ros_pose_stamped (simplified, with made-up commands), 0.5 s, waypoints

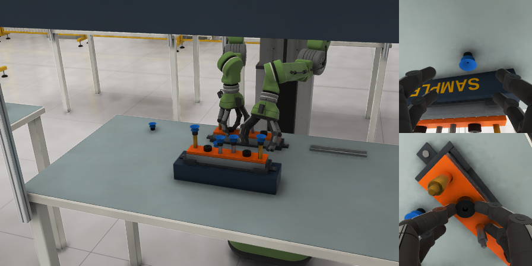R 479 -109 55, 5 6 -100, -77 63 0, 19, tips 16 -18 145, 18 18 145, -18 36 148, -18 -37 148. L 635 19 81, 45 -12 -88, 26 97 0, 80, tips 18 48 146, 18 -48 147, -18 -48 146, -18 48 147. Base. Camera 1905 266 726, -85 -31 -42, -33 94 -3
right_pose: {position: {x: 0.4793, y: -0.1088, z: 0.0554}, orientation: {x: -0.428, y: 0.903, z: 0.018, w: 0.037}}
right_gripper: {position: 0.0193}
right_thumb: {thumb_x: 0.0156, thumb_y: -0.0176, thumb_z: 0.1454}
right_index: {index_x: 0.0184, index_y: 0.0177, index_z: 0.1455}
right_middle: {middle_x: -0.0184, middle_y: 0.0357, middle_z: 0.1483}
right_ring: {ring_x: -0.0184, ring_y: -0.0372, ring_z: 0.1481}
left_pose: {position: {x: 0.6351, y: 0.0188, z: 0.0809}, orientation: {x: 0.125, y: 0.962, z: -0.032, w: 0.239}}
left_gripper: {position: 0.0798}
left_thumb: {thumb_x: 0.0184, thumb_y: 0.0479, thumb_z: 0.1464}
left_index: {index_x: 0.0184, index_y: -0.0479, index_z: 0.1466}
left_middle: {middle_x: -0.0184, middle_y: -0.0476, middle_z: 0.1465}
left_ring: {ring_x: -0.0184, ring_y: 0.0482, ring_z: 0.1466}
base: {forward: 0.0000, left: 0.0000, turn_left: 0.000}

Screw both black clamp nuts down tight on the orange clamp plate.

right_pose: {position: {x: 0.4798, y: -0.1087, z: 0.0557}, orientation: {x: -0.437, y: 0.898, z: 0.018, w: 0.038}}
right_gripper: {position: 0.0384}
right_thumb: {thumb_x: 0.0158, thumb_y: -0.0357, thumb_z: 0.1449}
right_index: {index_x: 0.0184, index_y: 0.0266, index_z: 0.1450}
right_middle: {middle_x: -0.0184, middle_y: 0.0477, middle_z: 0.1463}
right_ring: {ring_x: -0.0184, ring_y: -0.0472, ring_z: 0.1461}
left_pose: {position: {x: 0.6344, y: 0.0187, z: 0.0816}, orientation: {x: 0.128, y: 0.962, z: -0.031, w: 0.238}}
left_gripper: {position: 0.0800}
left_thumb: {thumb_x: 0.0184, thumb_y: 0.0482, thumb_z: 0.1462}
left_index: {index_x: 0.0184, index_y: -0.0476, index_z: 0.1464}
left_middle: {middle_x: -0.0184, middle_y: -0.0479, middle_z: 0.1465}
left_ring: {ring_x: -0.0184, ring_y: 0.0484, ring_z: 0.1466}
base: {forward: 0.0004, left: -0.0005, turn_left: 0.000}
